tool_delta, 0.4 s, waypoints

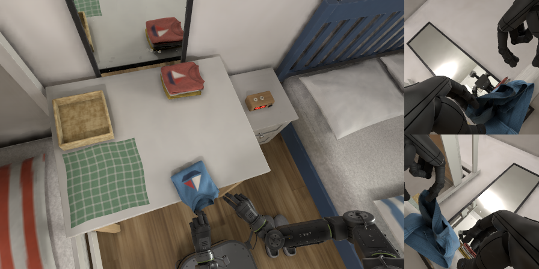R 233 908 135, -53 58 62, -48 -81 35, 23, tips 12 21 105, 20 56 105, 5 57 105, -8 34 56, -18 33 50. L 123 909 74, -23 59 77, 3 80 -60, 22, tips 13 -22 104, 20 -56 105, 6 -57 105, -8 -34 55, -18 -33 50. Base. Camera 1748, 14 91 39, 99 -15 0

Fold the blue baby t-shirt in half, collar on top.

R466533484522544493500t500499500i500500500m500500500r500500499l500500500 L499500498500500500500t500500500i500500501m499500500r500500500l501500499 B500500500
